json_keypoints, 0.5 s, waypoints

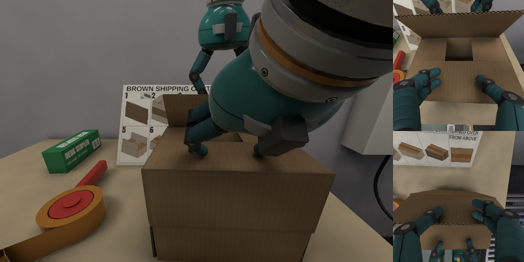R 523 -56 259, 15 -7 -99, 6 -99 8, 54, tips 0 -38 145, 12 32 146, -12 33 146. L 398 -51 208, 73 4 -69, -4 -99 -9, 66, tips 0 42 146, 12 -40 146, -12 -41 146. Base. Head 0 20. Camera 201 0 301, 94 0 -34, 0 -100 0
{"right": {"points": [505.0, -47.7, 377.1, 520.9, -19.4, 255.9, 525.7, -92.8, 261.8], "thumb": [0.0, -38.0, 144.9], "index": [11.5, 32.5, 145.7], "middle": [-11.5, 33.5, 145.7]}, "left": {"points": [311.0, -55.6, 290.1, 396.5, -94.0, 203.8, 400.0, -8.8, 211.9], "thumb": [0.0, 42.0, 145.7], "index": [11.5, -40.4, 146.4], "middle": [-11.5, -41.1, 146.5]}, "base": [0.0, 0.0, 0.000], "head": [-0.001, 0.350]}

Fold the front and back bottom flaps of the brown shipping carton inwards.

{"right": {"points": [505.9, -48.3, 341.3, 508.0, -11.5, 218.7, 506.6, -100.3, 224.3], "thumb": [0.0, -42.3, 146.1], "index": [11.5, 41.2, 146.5], "middle": [-11.5, 47.1, 146.8]}, "left": {"points": [311.8, -55.9, 284.4, 396.2, -92.9, 196.3, 399.7, -7.1, 206.0], "thumb": [0.0, 42.6, 146.1], "index": [11.5, -40.8, 146.4], "middle": [-11.5, -40.9, 146.5]}, "base": [0.0, -0.1, 0.000]}
